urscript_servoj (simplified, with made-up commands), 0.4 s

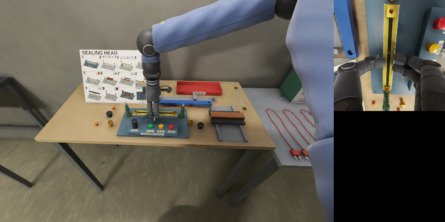R joints 111 18 -113 109 -68 14 6, 689 16 44, 0 0 -100, -99 12 0, 14, tips 0 -19 159, 15 18 160, -15 18 160. Torso joints 603. Base. Head -4 43. Camera 139 -9 573, 72 -5 -69, -7 -100 0
servoj([1.9460, 0.3179, -1.9713, 1.9015, -1.1933, 0.2476, 0.1056])
rq_move(231)
set_thumb([0.000, -0.019, 0.159])
set_index([0.015, 0.018, 0.160])
set_middle([-0.015, 0.018, 0.160])
set_torso([0.603])
set_base([0.000, 0.000, 0.0000])
set_head([-0.0704, 0.7576])

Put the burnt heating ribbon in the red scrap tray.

servoj([1.9413, 0.3189, -1.9743, 1.8986, -1.1913, 0.2431, 0.1013])
rq_move(232)
set_thumb([0.000, -0.019, 0.158])
set_middle([-0.015, 0.017, 0.159])
set_base([0.000, 0.000, 0.0001])
